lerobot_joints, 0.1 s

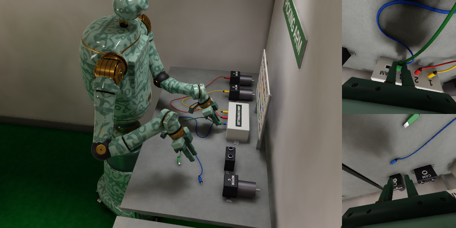R joints 2 42 -9 130 54 -102 70, 420 -328 928, 54 -8 -84, 13 99 -2, 30. L joints 24 -9 -36 87 16 -100 68, 507 4 862, 52 0 -86, -2 100 -1, 14. Torso joints 380. Base. Camera 522 -1309 1932, -15 77 -62, 98 19 -1
{"right_j1.pos": 1.6, "right_j2.pos": 42.4, "right_j3.pos": -9.4, "right_j4.pos": 129.6, "right_j5.pos": 54.2, "right_j6.pos": -102.2, "right_j7.pos": 69.6, "right_grip.pos": 27, "left_j1.pos": 24.4, "left_j2.pos": -8.9, "left_j3.pos": -35.9, "left_j4.pos": 87.1, "left_j5.pos": 16.3, "left_j6.pos": -99.7, "left_j7.pos": 68.5, "left_grip.pos": 13, "t1.pos": 380.1, "forward.pos": 0.0, "left.pos": 0.0, "turn_left.pos": 0.0}

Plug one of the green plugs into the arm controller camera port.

{"right_j1.pos": 1.6, "right_j2.pos": 42.4, "right_j3.pos": -9.3, "right_j4.pos": 129.7, "right_j5.pos": 54.3, "right_j6.pos": -102.4, "right_j7.pos": 69.8, "right_grip.pos": 27, "left_j1.pos": 28.2, "left_j2.pos": -9.4, "left_j3.pos": -40.6, "left_j4.pos": 80.5, "left_j5.pos": 16.5, "left_j6.pos": -96.6, "left_j7.pos": 72.3, "left_grip.pos": 0, "t1.pos": 379.4, "forward.pos": 0.1, "left.pos": 0.0, "turn_left.pos": 0.0}
